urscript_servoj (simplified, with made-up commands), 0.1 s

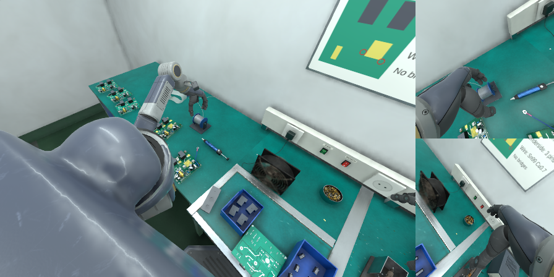R joints 75 93 -88 122 72 -47 30, 459 -194 273, 15 7 -99, 89 42 17, 96, tips 15 -22 117, 21 116 118, 4 116 120, -13 117 116, -27 111 98. L joints 72 57 -45 67 58 -84 -20, 487 531 172, -10 -14 -98, -99 -6 11, 68, tips 15 -5 124, 24 -88 125, 6 -88 126, -10 -40 66, -22 -39 60. Torso joints 575. Base. Head 46 49. Camera 87 56 683, 45 46 -76, 71 -70 0
right: servoj([1.3029, 1.6182, -1.5379, 2.1222, 1.2536, -0.8267, 0.5261])
right: rq_move(0)
right: set_thumb([0.015, -0.022, 0.117])
right: set_index([0.021, 0.116, 0.118])
right: set_middle([0.004, 0.116, 0.120])
right: set_ring([-0.013, 0.117, 0.116])
right: set_little([-0.027, 0.111, 0.098])
left: servoj([1.2624, 1.0019, -0.7902, 1.1713, 1.0127, -1.4623, -0.3422])
left: rq_move(75)
left: set_thumb([0.015, -0.005, 0.124])
left: set_index([0.024, -0.088, 0.125])
left: set_middle([0.006, -0.088, 0.126])
left: set_ring([-0.010, -0.040, 0.066])
left: set_little([-0.022, -0.039, 0.060])
set_torso([0.575])
set_base([0.000, 0.000, 0.0000])
set_head([0.7953, 0.8613])

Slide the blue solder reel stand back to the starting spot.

right: servoj([1.3132, 1.6196, -1.5338, 2.1336, 1.2539, -0.8270, 0.5277])
right: set_thumb([0.015, -0.023, 0.117])
right: set_middle([0.004, 0.117, 0.120])
right: set_little([-0.028, 0.114, 0.095])
left: servoj([1.2699, 0.9986, -0.7893, 1.1834, 1.0140, -1.4674, -0.3417])
left: set_little([-0.021, -0.039, 0.060])
set_base([-0.008, -0.001, 0.0000])
